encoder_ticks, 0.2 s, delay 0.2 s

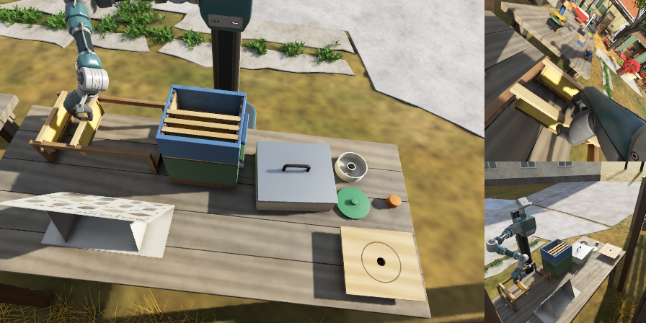R joints 97 67 -110 94 59 -94 120, 512 -460 156, -1 0 -100, -1 -100 0, 13, tips 15 27 124, 15 66 125, 6 44 74, -10 40 66, -22 39 60. Torso joints 621. Base. Camera 1139 140 1052, -50 0 -87, -9 99 5
3149,2810,791,3118,2717,977,3411,13,15,27,124,15,66,125,6,44,74,-10,40,66,-22,39,60,621,0,0,2048

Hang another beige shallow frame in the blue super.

3149,2810,792,3118,2717,977,3411,6,15,31,124,16,61,125,6,44,74,-10,41,66,-21,39,60,621,0,0,2048
